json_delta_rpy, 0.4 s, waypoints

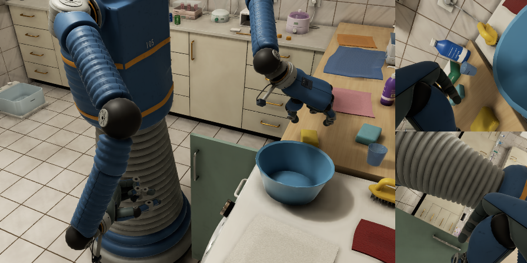R 327 -358 730, 64 75 -14, -76 65 0, 14, tips 27 48 198, 28 104 200, 11 71 119, -18 65 106. L 797 -14 997, 1 50 -86, -99 -10 -8, 53, tips 27 -21 198, 26 -129 200, 11 -70 120, -18 -65 107. Camera 912 -1199 1669, -36 76 -54, 90 43 0

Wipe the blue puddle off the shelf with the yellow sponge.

{"right": {"position": {"x": 0.2, "y": 0.2, "z": 0.1}, "rotation": {"roll": 0.1, "pitch": -0.1, "yaw": 0.1}, "thumb": {"thumb_x": 0.1, "thumb_y": 0.4, "thumb_z": -0.5}, "index": {"index_x": -0.2, "index_y": -0.1, "index_z": -0.1}, "middle": {"middle_x": -0.1, "middle_y": 0.5, "middle_z": -0.4}, "ring": {"ring_x": 0.0, "ring_y": 0.0, "ring_z": 0.1}}, "left": {"position": {"x": 2.0, "y": -15.9, "z": -11.7}, "rotation": {"roll": 2.9, "pitch": 4.9, "yaw": 8.8}, "grip": 0.35, "thumb": {"thumb_x": 0.0, "thumb_y": -0.3, "thumb_z": 0.0}, "index": {"index_x": 0.0, "index_y": -0.1, "index_z": 0.0}, "middle": {"middle_x": 0.0, "middle_y": 0.4, "middle_z": 0.1}, "ring": {"ring_x": 0.0, "ring_y": -0.4, "ring_z": -0.1}}}
